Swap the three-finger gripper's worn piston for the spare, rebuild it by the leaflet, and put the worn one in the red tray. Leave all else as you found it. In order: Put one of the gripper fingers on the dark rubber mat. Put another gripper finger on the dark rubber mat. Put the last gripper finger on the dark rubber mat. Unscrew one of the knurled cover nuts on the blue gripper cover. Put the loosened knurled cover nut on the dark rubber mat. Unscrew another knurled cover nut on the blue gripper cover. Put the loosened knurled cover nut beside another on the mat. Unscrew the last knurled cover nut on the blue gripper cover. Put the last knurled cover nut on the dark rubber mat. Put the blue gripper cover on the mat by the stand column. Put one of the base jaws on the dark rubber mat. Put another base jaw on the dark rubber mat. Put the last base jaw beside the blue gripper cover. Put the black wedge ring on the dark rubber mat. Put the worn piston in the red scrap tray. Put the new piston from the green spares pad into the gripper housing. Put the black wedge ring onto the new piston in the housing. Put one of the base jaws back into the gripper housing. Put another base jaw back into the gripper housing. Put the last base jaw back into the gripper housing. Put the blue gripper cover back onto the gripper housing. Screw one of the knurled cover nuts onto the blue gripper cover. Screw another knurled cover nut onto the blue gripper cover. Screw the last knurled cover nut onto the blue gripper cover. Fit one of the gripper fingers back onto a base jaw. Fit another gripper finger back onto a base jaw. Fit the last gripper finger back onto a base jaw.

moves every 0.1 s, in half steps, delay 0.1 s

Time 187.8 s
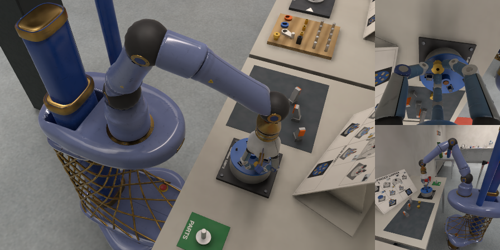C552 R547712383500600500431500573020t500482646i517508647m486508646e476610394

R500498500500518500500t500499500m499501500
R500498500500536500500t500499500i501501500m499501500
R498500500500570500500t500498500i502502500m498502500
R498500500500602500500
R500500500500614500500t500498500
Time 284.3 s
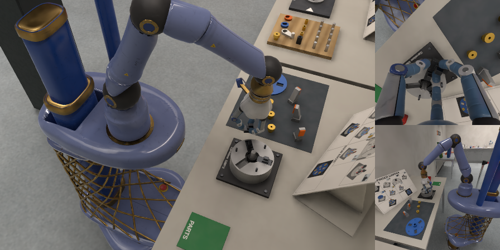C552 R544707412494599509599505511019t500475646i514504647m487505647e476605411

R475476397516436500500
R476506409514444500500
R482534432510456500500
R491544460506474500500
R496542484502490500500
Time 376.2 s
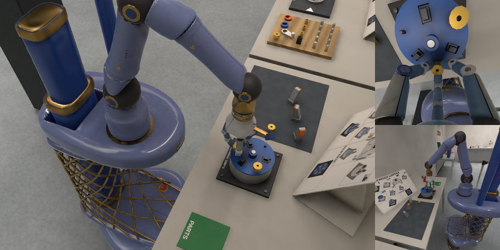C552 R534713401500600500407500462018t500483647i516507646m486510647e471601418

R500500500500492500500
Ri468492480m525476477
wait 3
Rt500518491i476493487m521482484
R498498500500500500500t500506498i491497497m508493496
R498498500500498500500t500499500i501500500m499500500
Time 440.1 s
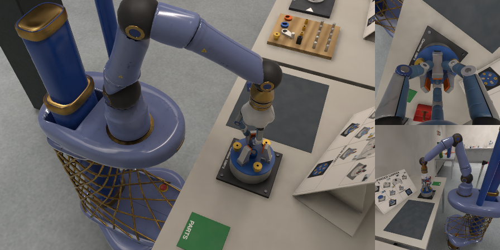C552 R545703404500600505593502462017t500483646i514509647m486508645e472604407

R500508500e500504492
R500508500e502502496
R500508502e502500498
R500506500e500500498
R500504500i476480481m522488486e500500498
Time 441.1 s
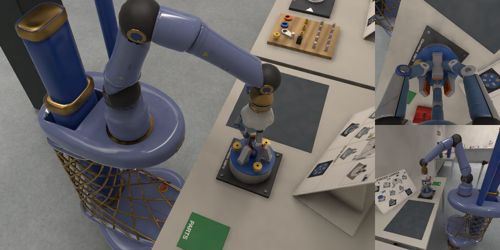C552 R545706404501600505593501462017t500483646i514509647m486508645e473604406

R500500500
hold
hold
R500500500
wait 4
Rt501520489i475482481m521489487
R500502500t500510496i488490493m510494495
R500504502t500499500i500500501m501500500
R498504502500498500500i501500500m499500500
Rt500499500i501501500m499501500
R500504500t500498500i502500499m498501500
R500496500t500497500i503501500m497502500
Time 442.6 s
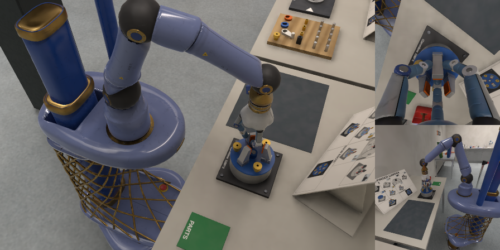C552 R545706404501600505593501463022t500480647i516511647m484509645e473604406

R500474500t500490499i510504499m491505500
R500448500t500486500i514507500m487508501
R500426498500502500500t500485500i514508500m486508501
R500412498i509505500
R500422500
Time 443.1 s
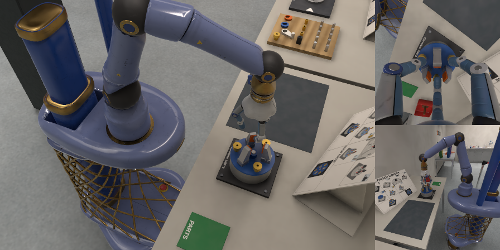C552 R545691404501600505593501462056t500464646i531518647m470517646e468601411

R500438500
R502466500
hold
hold
hold
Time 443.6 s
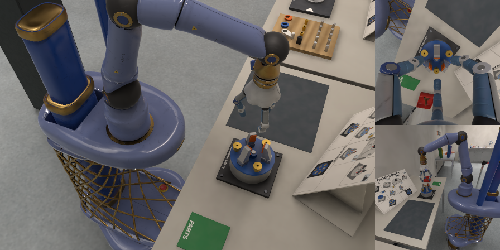C552 R545683405501600505593501462059t500462646i533519647m468519646e466601414

hold
hold
hold
hold
hold
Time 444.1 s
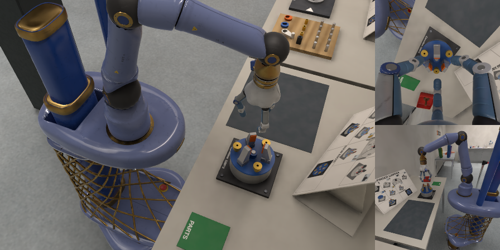C552 R545683405501600505593501462059t500462646i533519647m468519646e466601413

hold
hold
hold
hold
hold
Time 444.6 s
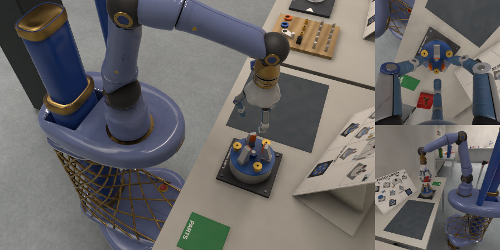C552 R545683405501600505593501462059t500462646i533519647m468519646e466601413

done
